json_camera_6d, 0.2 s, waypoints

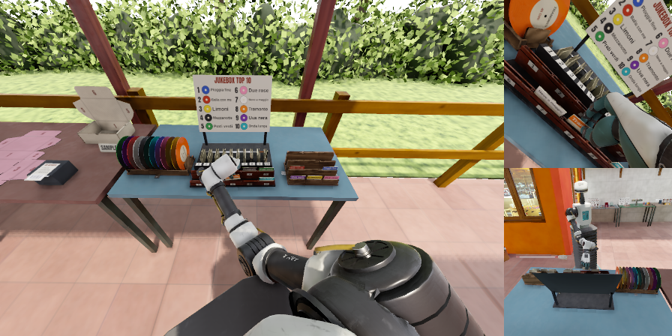R -99 37 821, 13 62 78, -13 -77 63, 0, tips 15 40 124, 24 53 125, 6 52 126, -10 43 56, -22 42 51. Base. Head -32 43. Camera 680, 2 -71 -70
{"arm": {"position": [-0.099, 0.037, 0.821], "rotation": [-0.984, 0.180, 0.019, -0.128, -0.767, 0.629], "gripper": 0.000, "thumb": [0.015, 0.040, 0.124], "index": [0.024, 0.053, 0.125], "middle": [0.006, 0.052, 0.126], "ring": [-0.010, 0.043, 0.056], "little": [-0.022, 0.042, 0.051]}, "base": [0.000, 0.000, 0.000], "head": [-0.550, 0.751]}

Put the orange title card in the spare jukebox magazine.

{"arm": {"position": [-0.098, 0.038, 0.823], "rotation": [-0.985, 0.174, 0.025, -0.119, -0.767, 0.631], "gripper": 0.000, "thumb": [0.015, 0.050, 0.120], "index": [0.023, 0.050, 0.123], "middle": [0.006, 0.045, 0.122], "ring": [-0.010, 0.043, 0.056], "little": [-0.022, 0.042, 0.051]}, "base": [0.000, 0.000, 0.000], "head": [-0.550, 0.751]}
